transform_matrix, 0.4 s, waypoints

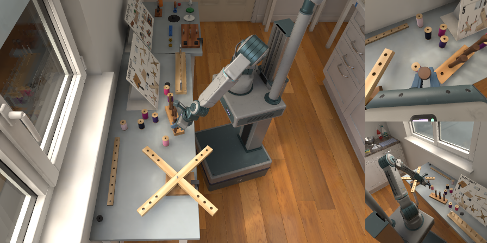R 484 145 901, 47 -34 -82, -58 -81 1, 15. Base. Camera 701 989 2065, -18 -58 -79, -96 29 0
matrix: 0.664 -0.585 0.467 0.484 -0.474 -0.811 -0.342 0.145 0.579 0.006 -0.815 0.901; gripper: 0.015
base: 0.000 0.000 0.000

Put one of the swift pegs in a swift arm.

matrix: 0.803 -0.179 0.568 0.552 -0.146 -0.984 -0.103 0.270 0.578 -0.001 -0.816 0.921; gripper: 0.000
